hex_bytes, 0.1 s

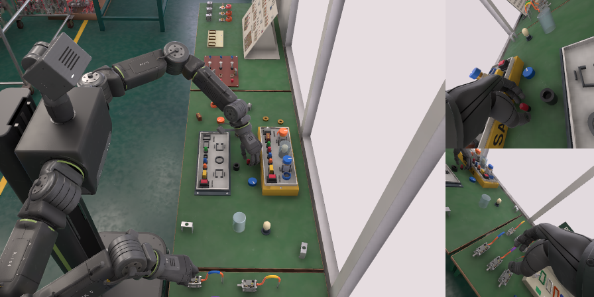R -102 899 397, 0 100 0, 97 0 24, 28, tips 12 19 104, 20 59 106, 5 60 105, -8 34 55, -18 33 50. L 105 1065 923, 0 100 0, -63 0 77, 26, tips 13 -20 104, 20 -58 105, 6 -58 105, -8 -34 56, -18 -33 50. Base. Camera 1090, 0 74 68, 100 -1 0

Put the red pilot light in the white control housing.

800800800800800800A50800800800800800800800800800800800800800800800800800800800800800B2F8007D58007F981A800800826800800800800800800800800800800
